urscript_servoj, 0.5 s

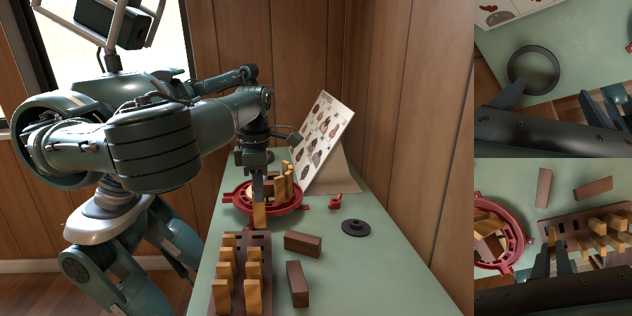R joints 100 29 -95 115 -83 86 -103, 371 -64 162, 0 -1 -100, 15 -99 1, 11. L joints 116 110 -103 128 -89 104 -1, 258 450 169, 1 -1 -100, -35 -94 0, 91. Torso joints 328. Base. Camera 487 -607 480, -26 89 -38, 97 24 -10
servoj([1.7372, 0.5007, -1.6607, 2.0067, -1.4427, 1.5064, -1.7984]) # right
rq_move(230) # right
servoj([2.0192, 1.9147, -1.7910, 2.2282, -1.5584, 1.8091, -0.0243]) # left
rq_move(43) # left
set_torso([0.328])
set_base([0.000, 0.000, 0.0000])

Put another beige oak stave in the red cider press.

servoj([1.7378, 0.1474, -1.6419, 1.7466, -1.4127, 1.4939, -1.7233]) # right
rq_move(255) # right
servoj([2.0172, 1.9158, -1.7950, 2.2294, -1.5613, 1.8043, -0.0244]) # left
set_torso([0.330])
set_base([0.000, 0.000, -0.0001])
